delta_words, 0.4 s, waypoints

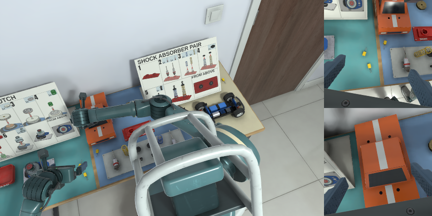R -376 888 525, -20 83 53, 94 1 34, 110. L -388 818 265, -3 82 57, 100 0 5, 110. Base. Camera 1832, -4 85 53, 100 5 0

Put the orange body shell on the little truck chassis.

R left 6 down 58 away 56 tipaway 0 L right 0 B500500500
